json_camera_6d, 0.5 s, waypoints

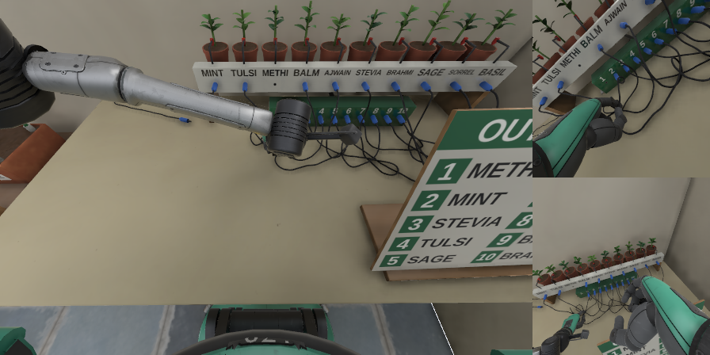R 289 -169 97, -61 27 74, 52 -57 64, 14, tips 17 26 106, 17 68 108, 6 43 74, -10 41 66, -22 39 60. L 46 -41 476, 0 57 82, 0 82 -57, 0, tips 33 -78 94, 29 -110 121, 5 -40 64, -10 -38 59, -22 -37 54. Base. Head 0 43. Camera 409, 0 -57 -82
{"right": {"position": [0.289, -0.169, 0.097], "rotation": [-0.592, -0.778, -0.209, 0.522, -0.568, 0.636], "gripper": 0.014, "thumb": [0.017, 0.026, 0.106], "index": [0.017, 0.068, 0.108], "middle": [0.006, 0.043, 0.074], "ring": [-0.010, 0.041, 0.066], "little": [-0.022, 0.039, 0.060]}, "left": {"position": [0.046, -0.041, 0.476], "rotation": [1.000, 0.002, 0.001, -0.001, 0.820, -0.572], "gripper": 0.000, "thumb": [0.033, -0.078, 0.094], "index": [0.029, -0.110, 0.121], "middle": [0.005, -0.040, 0.064], "ring": [-0.010, -0.038, 0.059], "little": [-0.022, -0.037, 0.054]}, "base": [0.000, 0.000, 0.000], "head": [0.001, 0.750]}

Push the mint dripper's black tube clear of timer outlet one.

{"right": {"position": [0.289, -0.169, 0.097], "rotation": [-0.592, -0.778, -0.209, 0.522, -0.568, 0.636], "gripper": 0.014, "thumb": [0.017, 0.027, 0.105], "index": [0.017, 0.068, 0.108], "middle": [0.006, 0.043, 0.074], "ring": [-0.010, 0.040, 0.065], "little": [-0.021, 0.039, 0.060]}, "left": {"position": [0.043, -0.055, 0.449], "rotation": [1.000, 0.003, 0.002, -0.001, 0.819, -0.574], "gripper": 0.000, "thumb": [0.033, -0.079, 0.094], "index": [0.028, -0.109, 0.122], "middle": [0.005, -0.040, 0.064], "ring": [-0.010, -0.038, 0.059], "little": [-0.022, -0.037, 0.054]}, "base": [0.000, 0.000, 0.000], "head": [0.000, 0.749]}
